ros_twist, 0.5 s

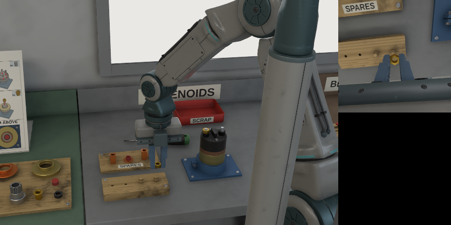R 407 278 77, 0 0 -100, 12 -99 0, 16. Base. Camera -546 326 730, 88 -7 -47, -6 -100 3

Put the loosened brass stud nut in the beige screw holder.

twist: {linear: {x: -0.005, y: 0.009, z: -0.011}, angular: {x: 0.01, y: -0.01, z: -0.17}}
gripper: {position: 0.000}
cmd_vel: {linear: {x: 0.000, y: 0.000}, angular: {z: 0.000}}
